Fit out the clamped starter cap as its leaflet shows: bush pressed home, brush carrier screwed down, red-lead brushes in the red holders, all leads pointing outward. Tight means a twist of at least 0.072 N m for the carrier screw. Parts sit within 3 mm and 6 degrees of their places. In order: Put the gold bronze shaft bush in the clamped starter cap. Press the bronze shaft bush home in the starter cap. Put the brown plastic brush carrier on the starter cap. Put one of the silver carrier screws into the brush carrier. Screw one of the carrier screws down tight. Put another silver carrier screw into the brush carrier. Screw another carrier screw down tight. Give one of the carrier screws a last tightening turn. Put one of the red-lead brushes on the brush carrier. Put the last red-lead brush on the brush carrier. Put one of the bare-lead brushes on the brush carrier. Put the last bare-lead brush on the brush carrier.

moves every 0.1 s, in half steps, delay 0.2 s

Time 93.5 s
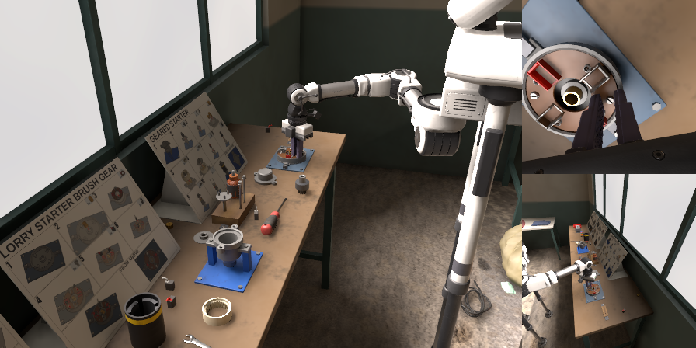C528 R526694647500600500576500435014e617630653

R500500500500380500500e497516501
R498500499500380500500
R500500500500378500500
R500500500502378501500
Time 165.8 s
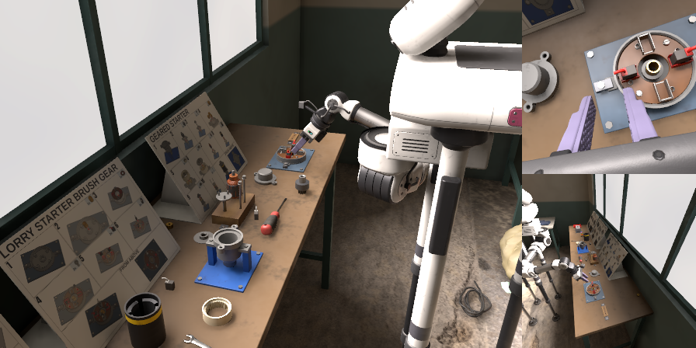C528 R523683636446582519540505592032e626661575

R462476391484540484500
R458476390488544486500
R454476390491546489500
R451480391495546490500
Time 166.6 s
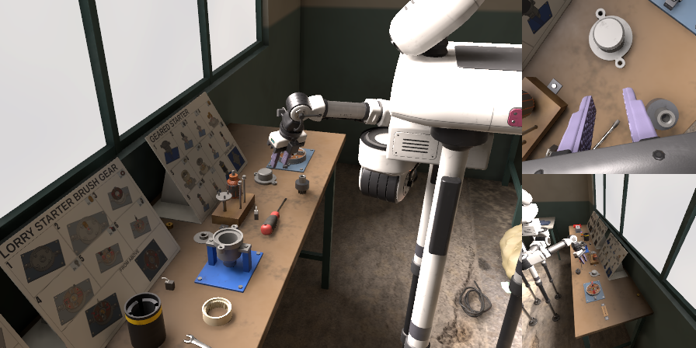C528 R507675591477592530585504552032e611637587

R456514403508534501500e365436521
R461518414508530501500e370416504
R468518424508526501500e378430494
R471518434508522501500
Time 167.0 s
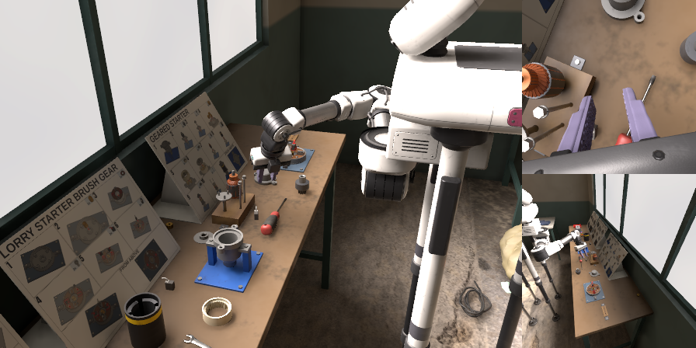C528 R497677570487590542596501528032e585626595

R476518444508518501500
R481514456506514502500
R490508473
R497504491500502500500
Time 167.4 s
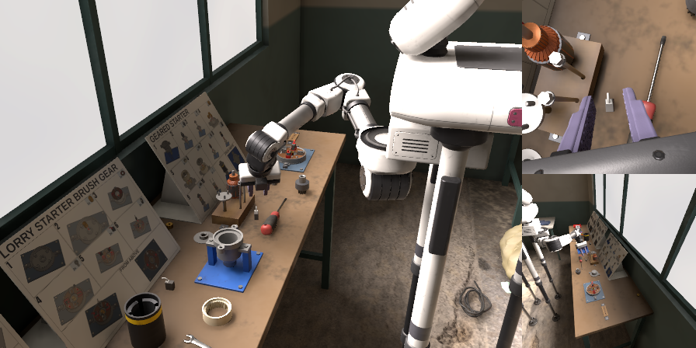C528 R492681557493587549599500514032e560616593

hold
hold
R498526506500510500500
R498550512500518500500
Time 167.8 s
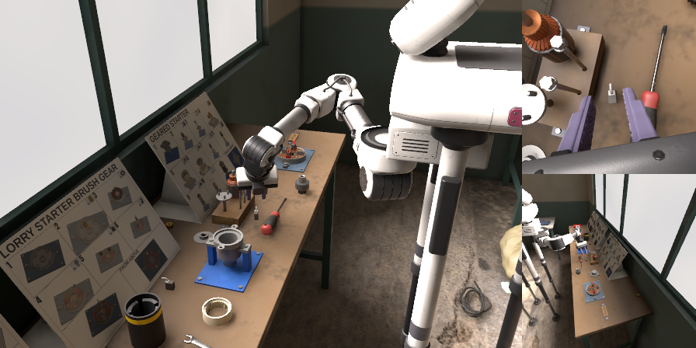C528 R491682555494587550599500512032e554616592

R498560512500516500500
R498552512500510500500
R501540509
R500530506
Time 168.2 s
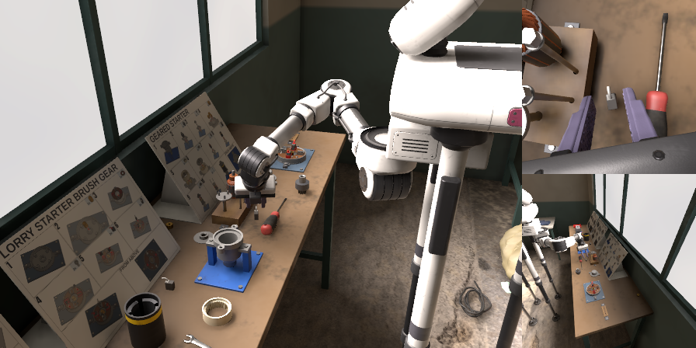C528 R491691557499587550600500502032e551620593

R501518504
hold
R500500500
hold
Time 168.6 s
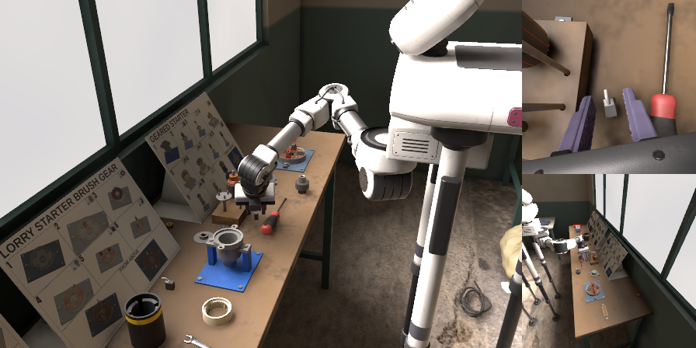C528 R491697558500587550600500501032e550623593

R500500500500500500468
R500500500
hold
hold
hold
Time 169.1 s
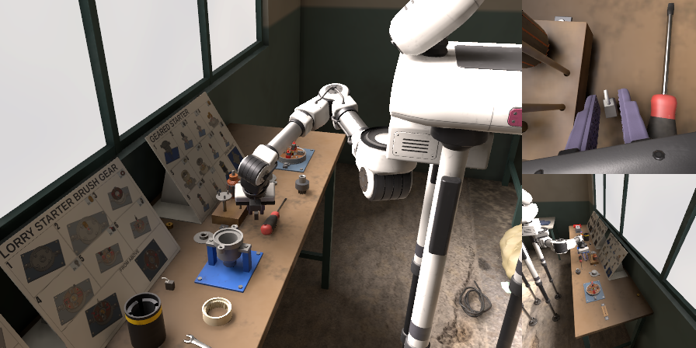C528 R491697558500587550600500501015e551623593

hold
R500496500
R501478498
R502458501
R509446518497496501500
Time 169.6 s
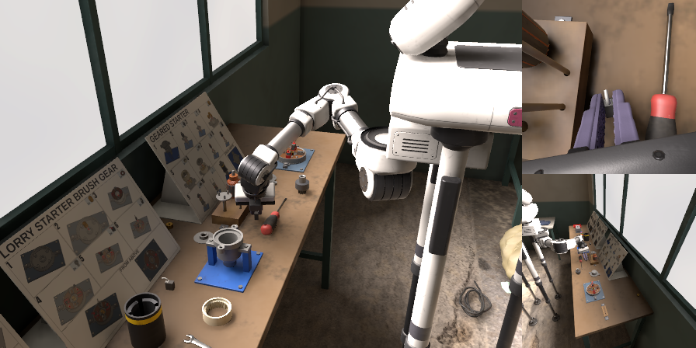C528 R491696558500587550600500501011e551623593

R517440544495490503500
R527442572491484501500
R533448593489478501500
R534458608490472499500
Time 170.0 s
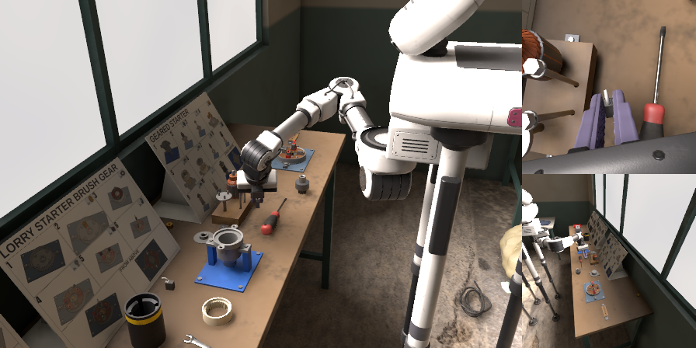C528 R492686562497588548600501504011e560618594

R532464614492468498500
R528472619495464496500e613528482
R526482620495458496500
R523490623497454497500
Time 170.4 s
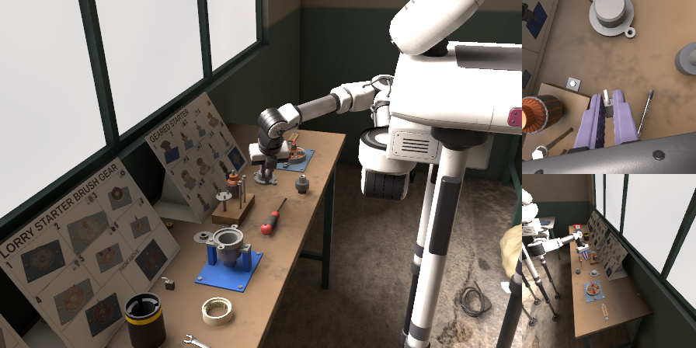C528 R499677583489591540597501523011e590618592

R521496623499452497500
R519504622501450498500
R519512622503448499500
R517518621504448501500
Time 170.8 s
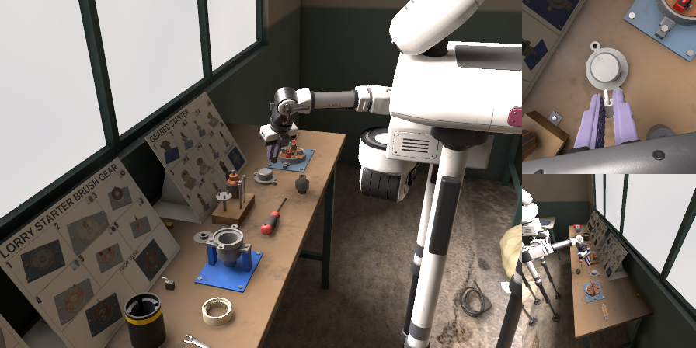C528 R504674609480593532585501552011e606625588

R514520616505450504500
R513522607504454506500
R512524597506458506500
R511524583506466508500
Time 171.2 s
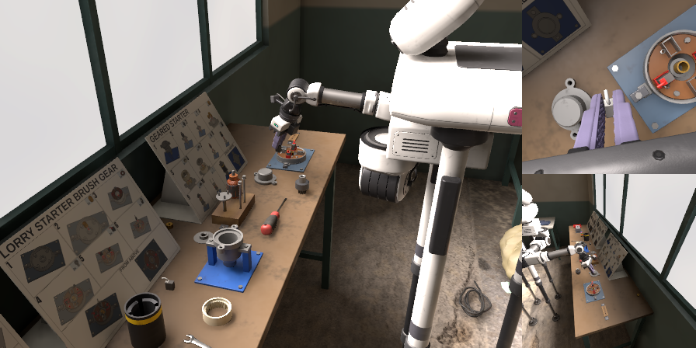C528 R507677634468592524561500579011e610634588

R508522572505472510500
R506520559505476510500
R505516548504480508500
R503508528503488505500
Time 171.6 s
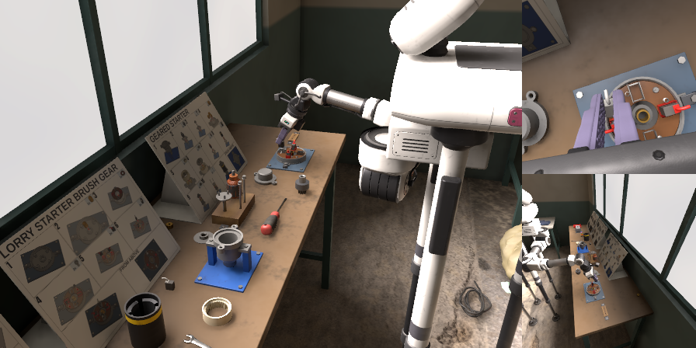C528 R510682653457589517539501592011e607642589

hold
R500500500
hold
R500502500
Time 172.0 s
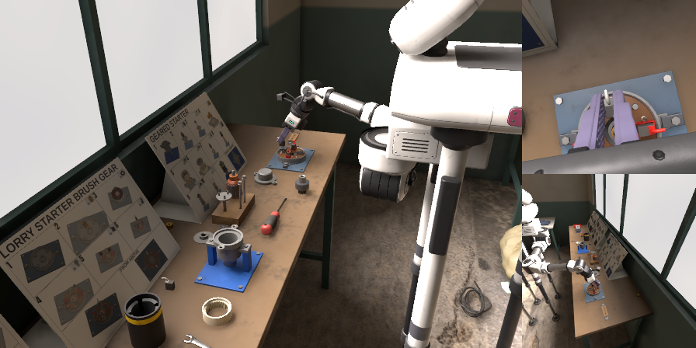C528 R511684659452587514529501596011e605646590

R500510500
R502518501499502497500
R502522501
R500518500
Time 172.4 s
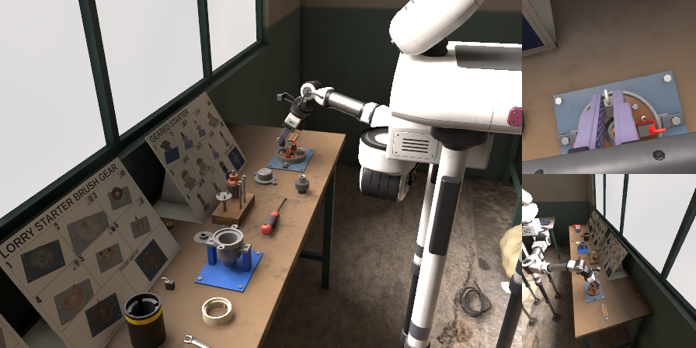C528 R511685659452587515530500596011e605646590

R498516499
R498512499
R498512499
R500510500
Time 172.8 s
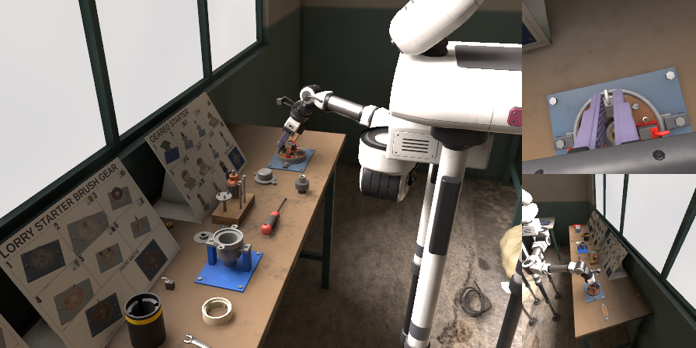C528 R511688659453587515530501595011e605648590

R500508500
hold
hold
R500500500500500500510
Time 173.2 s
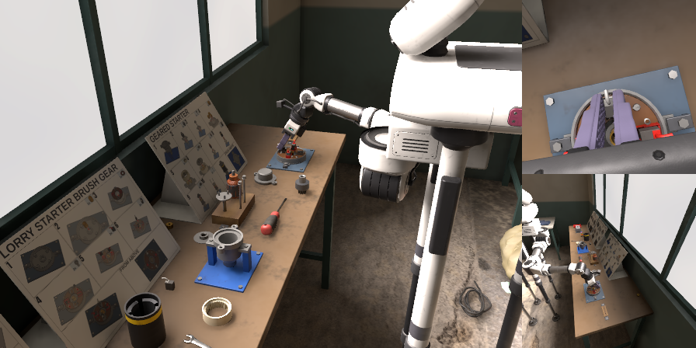C528 R511690659453587514530501595011e605649590

hold
hold
hold
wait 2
R501494498
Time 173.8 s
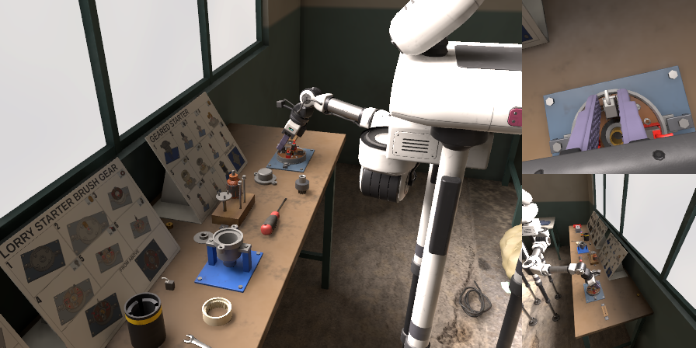C528 R511690659453587515530500595021e605649590

R505482497
R507466498
R509456497
R508462496
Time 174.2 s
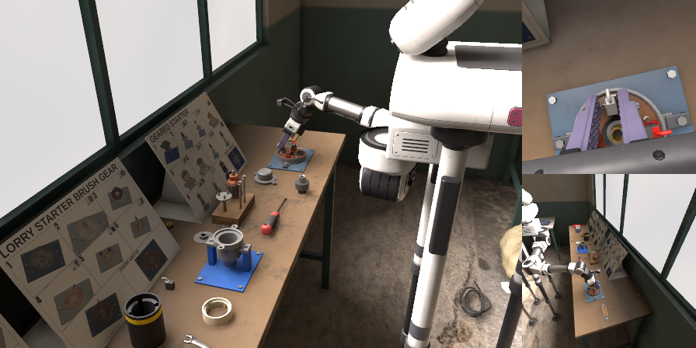C528 R511688659453587515531500595021e605648590

R504478499
hold
hold
hold
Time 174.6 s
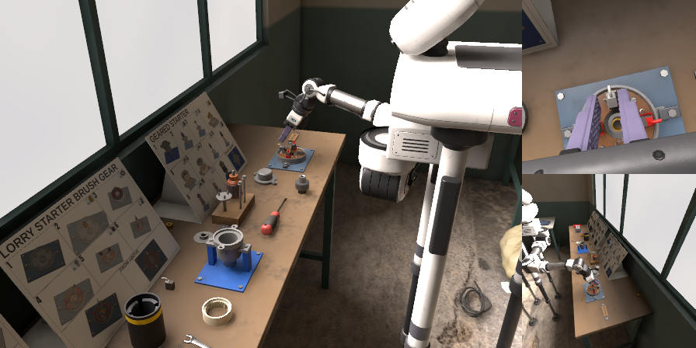C528 R513682659453587515531500595021e606644590

R491496482503492497511
R479488462508482494500
R468480443514474490500
R462474431516468489500
R452470415520462485500
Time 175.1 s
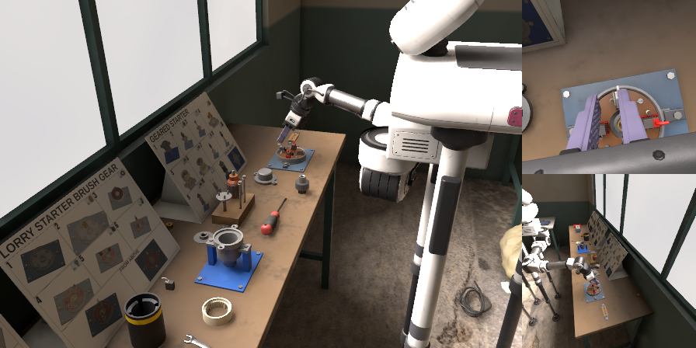C528 R510681655454588514525497597023e607643590

R445468404522456484500
R444468395522450484500
R445468391520446483500e474470508
R446470388518442483500e463470511
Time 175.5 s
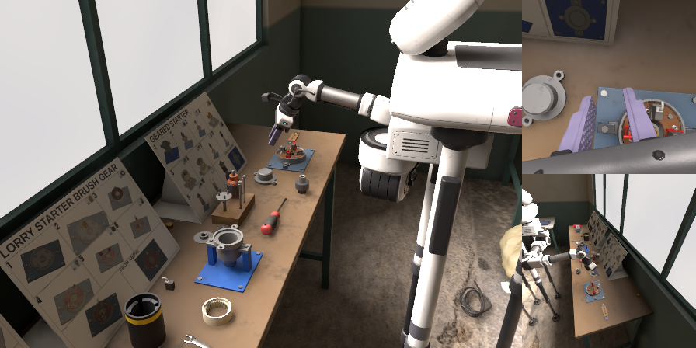C528 R501675638459590516497482598032e606637590

R447474386516440482500
R449476386516440482500
R451478385516438484500
R452482383515436486500
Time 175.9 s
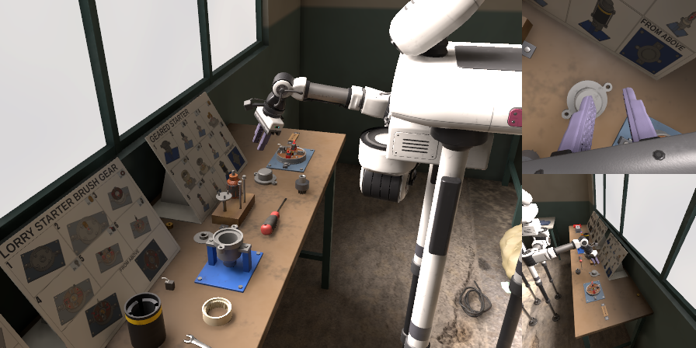C528 R490668614464593513456471585032e599630592

R453486381514434488500
R455492380513434487500
R455496380513436487500
R455500380512436489500
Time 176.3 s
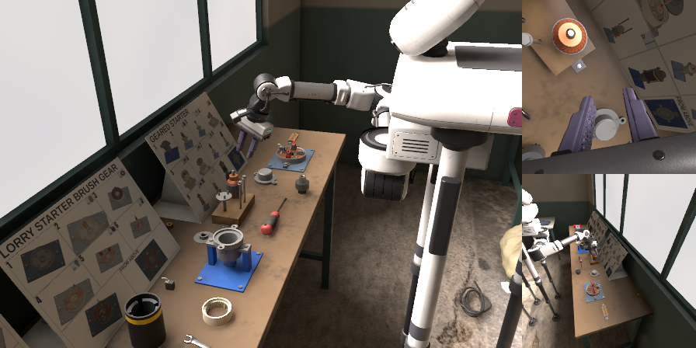C528 R481665593469594510424469557032e587624594

R456504378511434491500
R457508381511436493500
R457512381511438493500
R457514381511438493500
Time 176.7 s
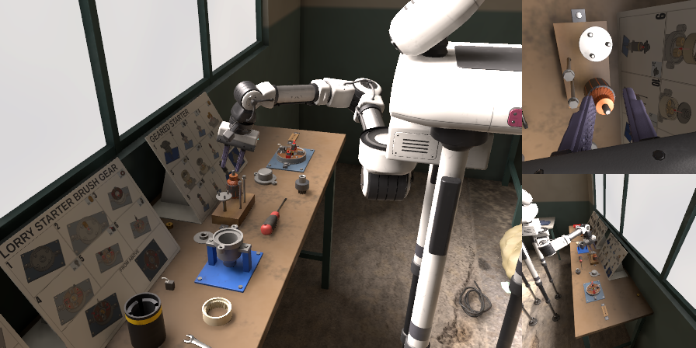C528 R471664565474596504404474506032e570620595

R457518381511438493500
R459520381510442495500
R458524383508444494500
R456524383510444495500
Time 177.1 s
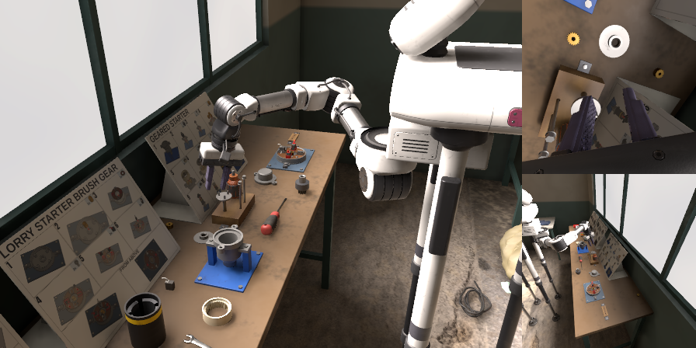C528 R462667539478597501410480460032e548618591

R456528384510446495500
R457528387509448497500
R458530391509452497500
R462528399509456497500
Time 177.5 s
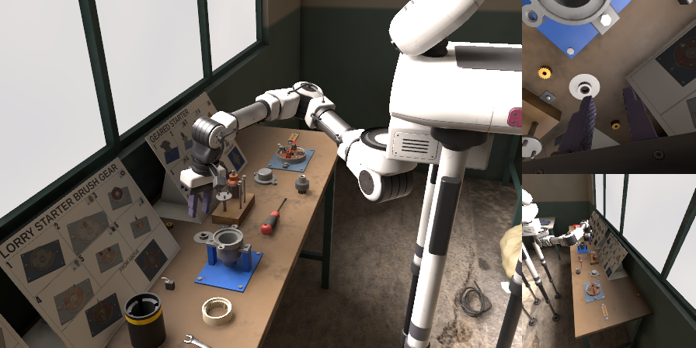C528 R453673515482598501433488427032e525618581

R465526408508462496500
R467524420508466496500
R472522430507470498500
R477518442505476497500
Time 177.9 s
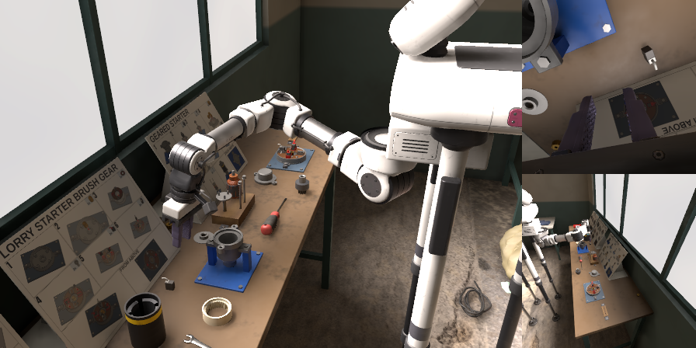C528 R445679493485599502460495409032e506620567

R481514454503480499500
R488508473503488499500
R495502490
hold
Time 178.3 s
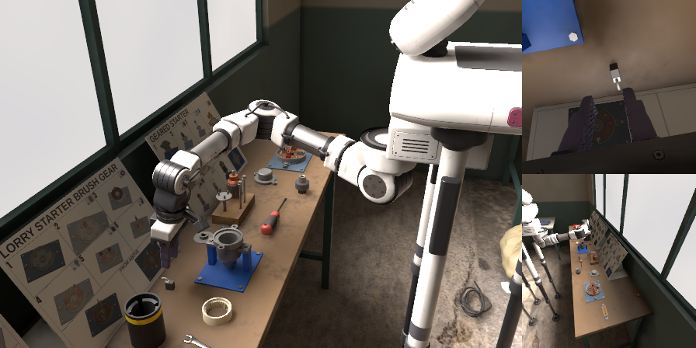C528 R440683481486599503478500403032e497622556

hold
R500526500
R498550499497498501500
R496560499
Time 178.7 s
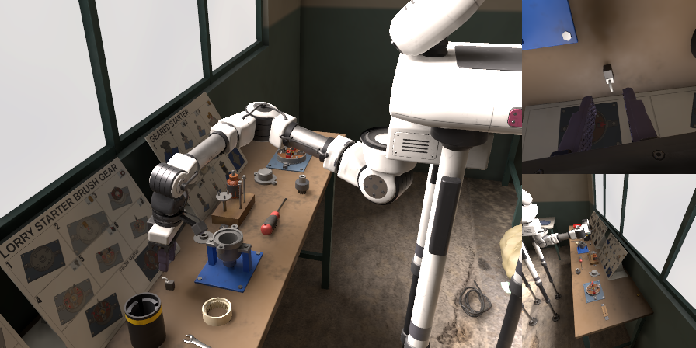C528 R439683480487599503480501402032e496622554

R496552499500498500500
R498540499
R498530499
R498516499
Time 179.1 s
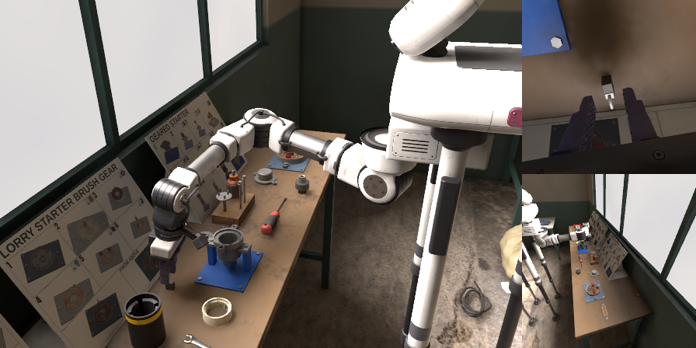C528 R439694479486599502481500402032e495627554

R500506500
hold
hold
R500500500500500500468
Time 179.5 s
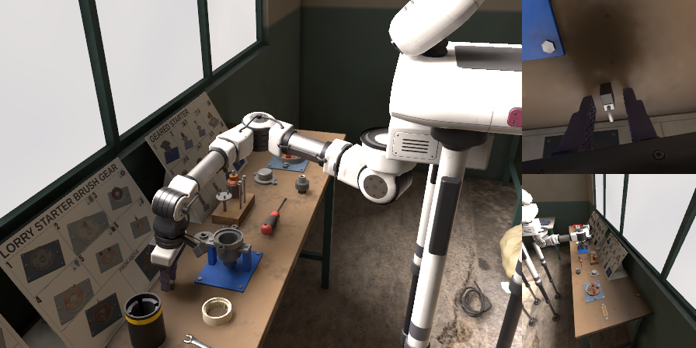C528 R439698479486599503481500402032e494629554

hold
hold
hold
hold
hold
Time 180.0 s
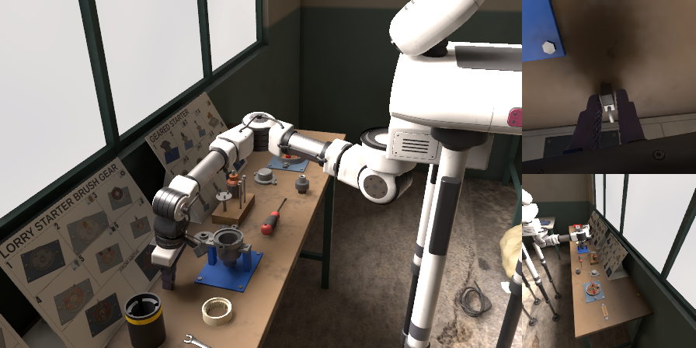C528 R439698479486599503481500402012e494629554

R499496502
R500478500
R503458503500502500500e506484506
R511444523496514499500e517480520
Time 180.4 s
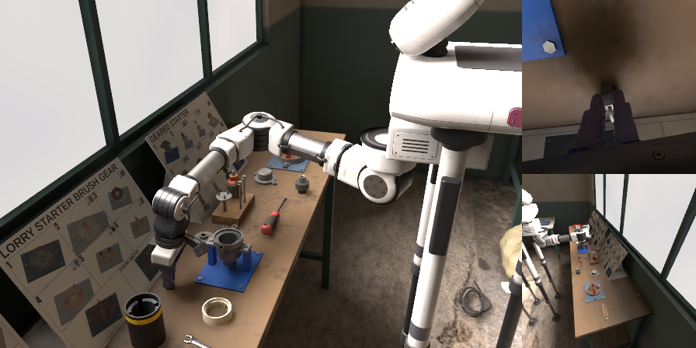C528 R439697479486599503481500402011e494629554

R522442549493530496500e531478540
R532442576490548492500
R541446593490558491500
R545450605491562489500
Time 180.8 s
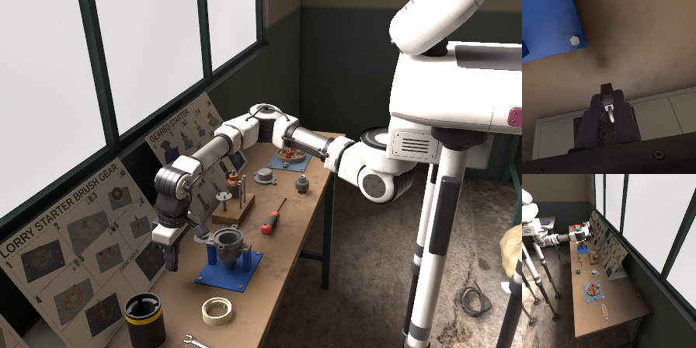C528 R442686486488599501467497406011e498625559

R545454612491562489500
R547458612493560489500
R549460613495558490500
R549464613497558491500
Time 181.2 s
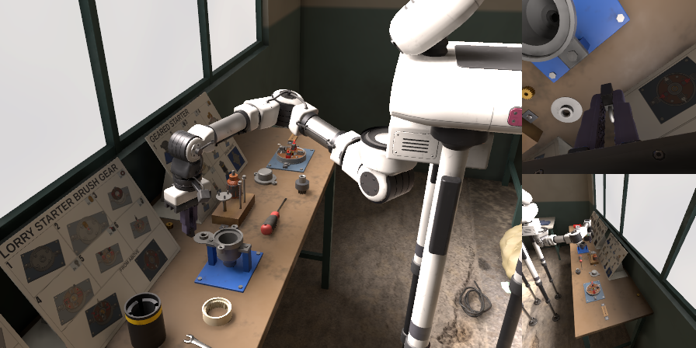C528 R451675508495600498429495430011e513620574

R549466615499556491500
R551470616499554491500
R551474616501554492500
R552478618501554492500
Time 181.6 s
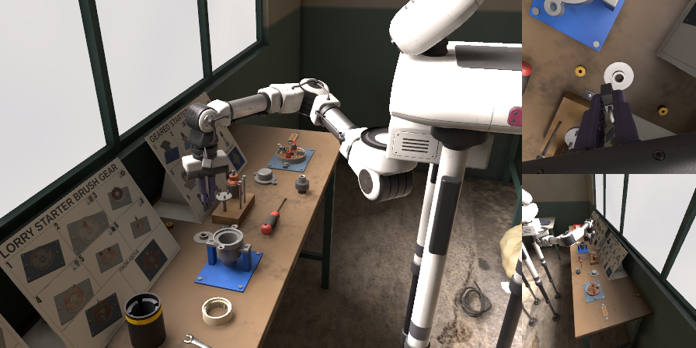C528 R461668532500600497407499464011e532616585

R552480616502552494500
R554482617502552494500
R554484617502552494500
R554488617502552492500
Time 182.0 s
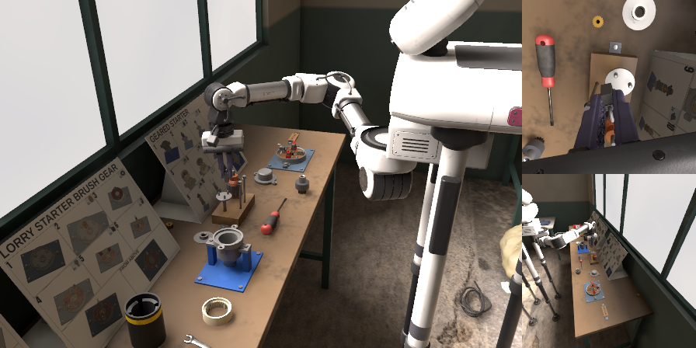C528 R472663556504600496400504502011e552613591

R557494615504552493500
R557498615506552496500
R559500616506552496500
R559504614506554496500
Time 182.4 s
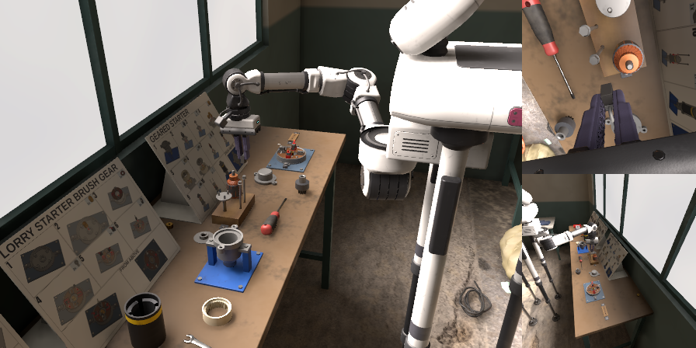C528 R484661581507600496408508540011e568612592

R562508613506554496500
R563514611506556496500
R564518612506556496500
R566524608506556496500
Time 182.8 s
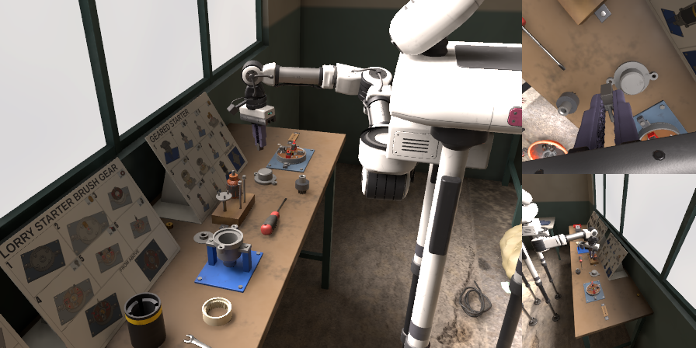C528 R496662605508600496431508572011e579611592

R566530606508558496500
R566538602508560494500
R566542595508558494500
R563546584508554494500
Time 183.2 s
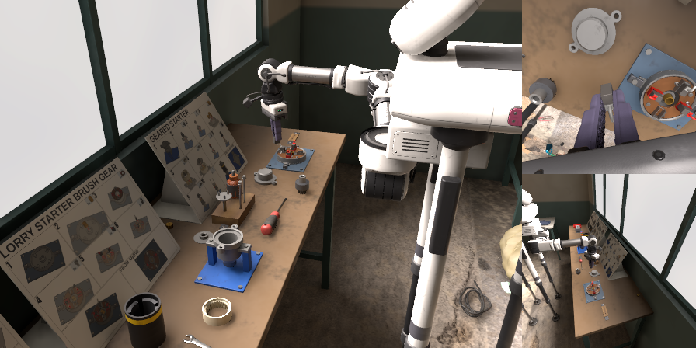C528 R510668627510599496467507594011e586613591

R559548572506552496500
R552546561506546496500
R544542552505540497500
R537536542505534497500
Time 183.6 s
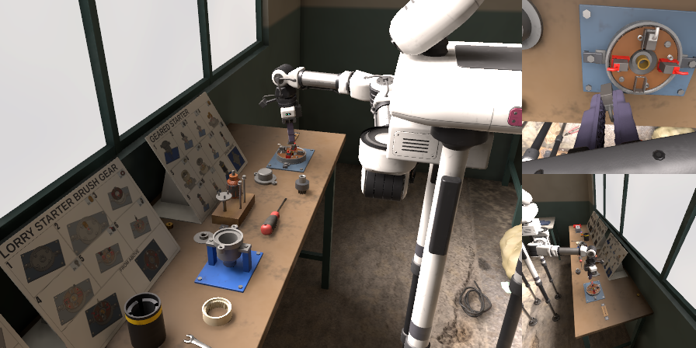C528 R523678644512599496507504600011e588617592

R529530533505528497500
R517516520
hold
R500500500500500500500
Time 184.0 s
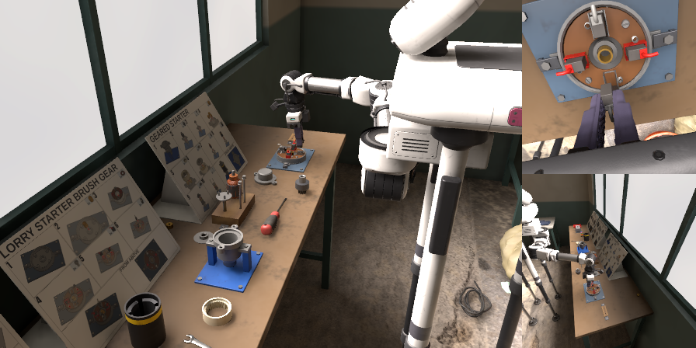C528 R529684652513599496528500596011e588621593

hold
R500502500
R500510500499502502500
R498518499
R498522499
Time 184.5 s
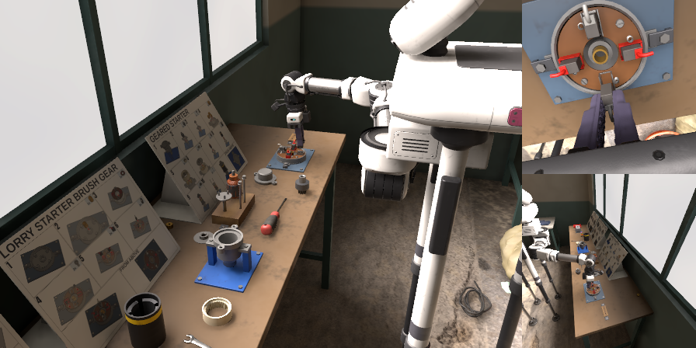C528 R530685653513599496530500595011e588622593

R498518499499500502500
R503514499
R504512499
R503512499
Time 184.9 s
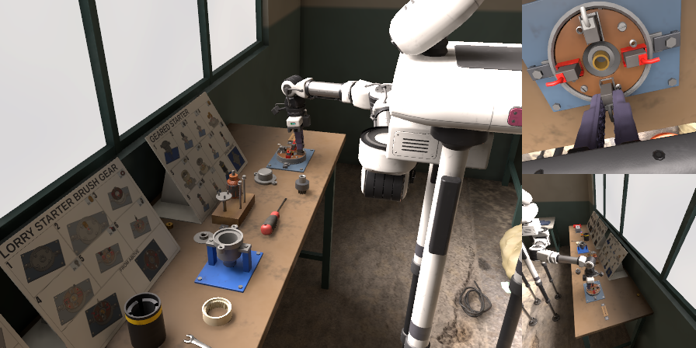C528 R530689653512599495531501595011e588624594

R500510500
hold
hold
hold
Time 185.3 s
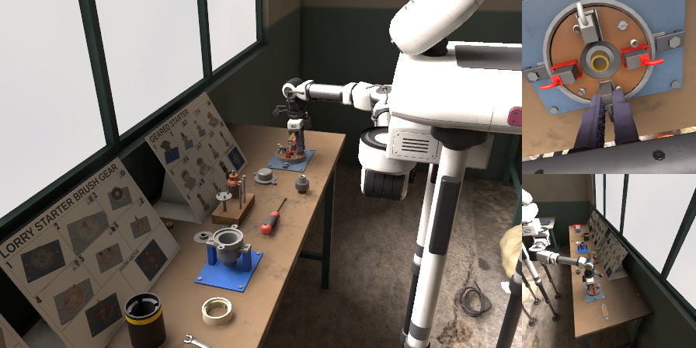C528 R530691653512599495531501595011e589625594

R498500499500500500510
hold
hold
R500500500
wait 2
